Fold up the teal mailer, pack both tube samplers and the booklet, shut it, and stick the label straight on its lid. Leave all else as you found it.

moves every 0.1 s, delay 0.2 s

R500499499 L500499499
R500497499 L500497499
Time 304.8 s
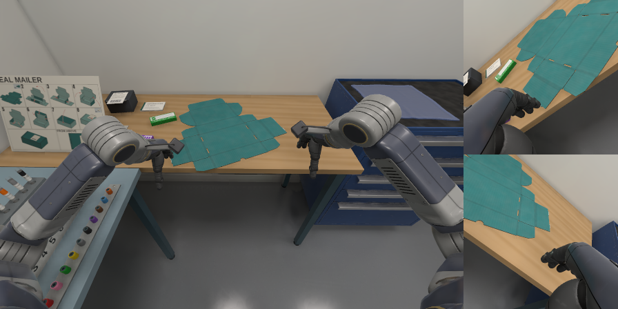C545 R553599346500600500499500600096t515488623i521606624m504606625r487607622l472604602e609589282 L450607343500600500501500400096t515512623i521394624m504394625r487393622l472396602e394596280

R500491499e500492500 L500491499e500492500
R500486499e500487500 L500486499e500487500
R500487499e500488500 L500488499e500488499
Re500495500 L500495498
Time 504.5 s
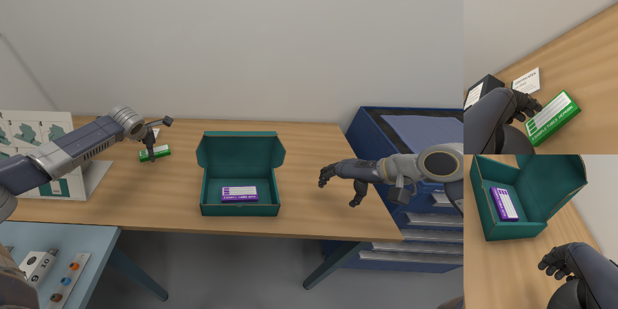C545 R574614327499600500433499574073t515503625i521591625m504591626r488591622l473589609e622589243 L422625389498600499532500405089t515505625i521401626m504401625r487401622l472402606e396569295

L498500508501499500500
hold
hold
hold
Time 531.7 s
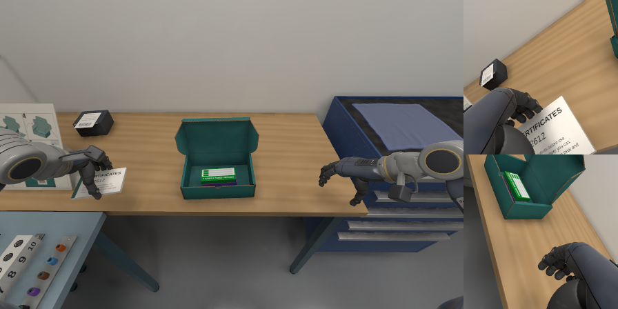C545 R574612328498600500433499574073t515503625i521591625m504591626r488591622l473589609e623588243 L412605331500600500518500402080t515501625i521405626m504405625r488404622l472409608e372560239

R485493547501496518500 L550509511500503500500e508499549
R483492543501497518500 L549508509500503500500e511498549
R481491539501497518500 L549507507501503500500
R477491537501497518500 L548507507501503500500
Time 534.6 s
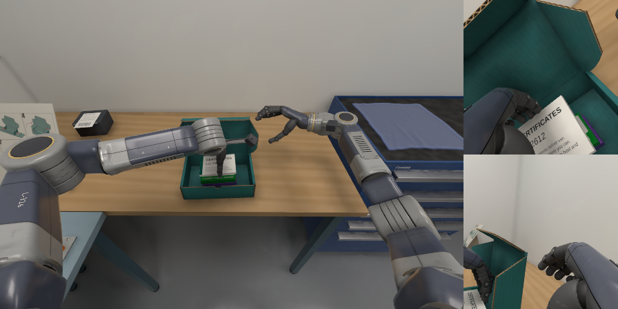C545 R529599382419558492450438561073t515503625i521591625m504591626r488591622l473589609e589596296 L489619360500600500505500400080t515501625i520405626m504405626r488405622l473409608e415566308

L500516500
L499504499
L499501498r500502500
hold
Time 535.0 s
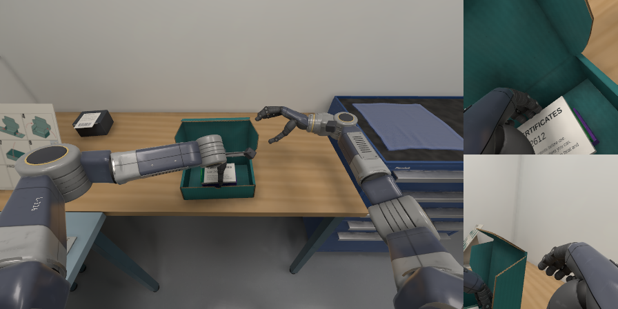C545 R528600382419558492450438561073t515503625i521591625m504591626r488591622l473589609e589596296 L490632362500600500505500400080t515501625i520406626m504405626r488405622l473409608e416571308

hold
L500500498t500488501i500506501m500506500
L500498498t500496500i500502500m500502500r500501500
L500494498t500501500i500499500m500499500r500499500l500499500
L499488498t500502500i500498500m500498500r500497500l500498499
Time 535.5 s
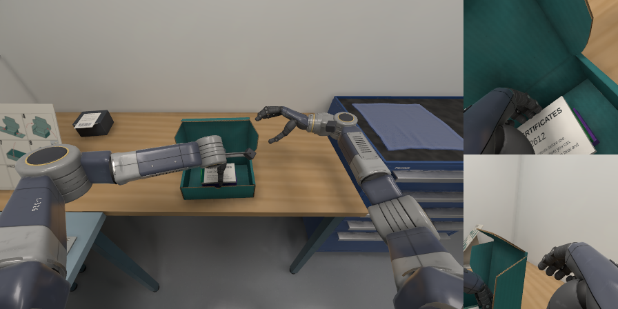C545 R528600382419558492450438561073t515503625i521591625m504591626r488591622l473589609e589596296 L489632362500600500505500400080t515501625i520406626m504406626r488405622l473409608e416571308

L495475494t500503500i500496500m500496500r500496500l500497499
L489466487t500504500i500496500m500495500r500495500l500495498e488482496
L479472475t500505500i500496500m500494500r500494500l500493497e477485489
L470482465i500497500l500492496e467492481
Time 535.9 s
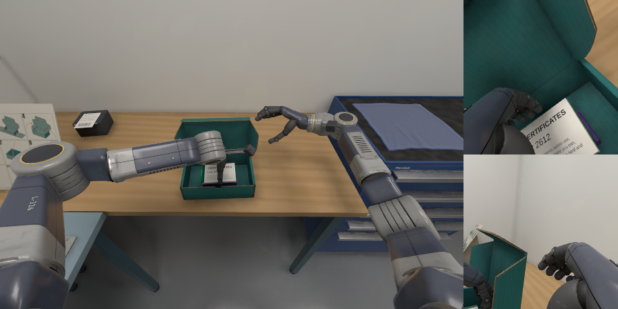C545 R528600382419558492450438561073t515503625i521591625m504591626r488591622l473589609e589596296 L489626361500600500505500400086t515504624i521403626m504403626r488403622l473409608e415569307

L465486464501502498500l499494497e461496473
L462486469502504496500i500499500e455496464
L458485477503507493500e450502450
L455482485503510490500e447506435
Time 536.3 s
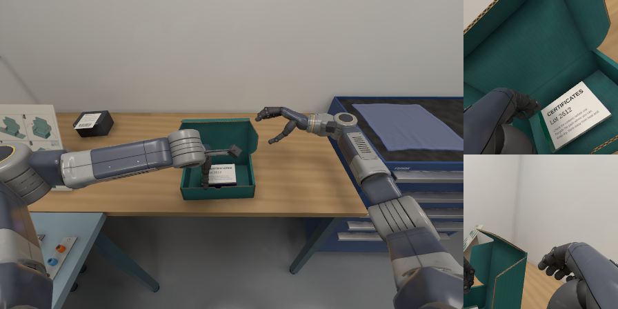C545 R529600382419558492450438560073t515503625i521591625m504591626r488591622l473589609e589596296 L477617348501600501504501400096t515508624i521398625m504398626r488397622l473401605e401564299

L453481489504511488500e453509425
L453481491505511488500
L456480494506512488500
L459482497506512487500
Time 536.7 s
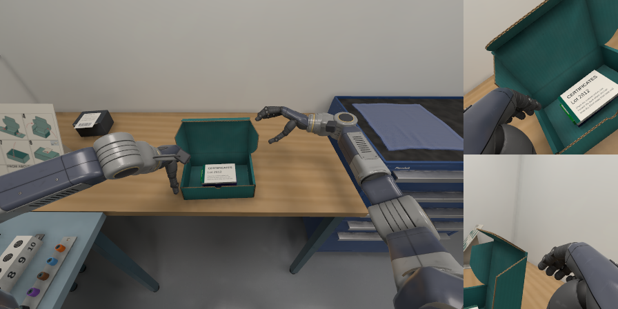C545 R529600382419558492450438561073t515503625i521591625m504591626r488591622l473589609e589596296 L457608340518598506489508401096t515509624i521398626m504397626r488397622l472400605e376567264

L464485502506511487500
L470487507506512487500
L479490512506512488500
L486493516506512488500
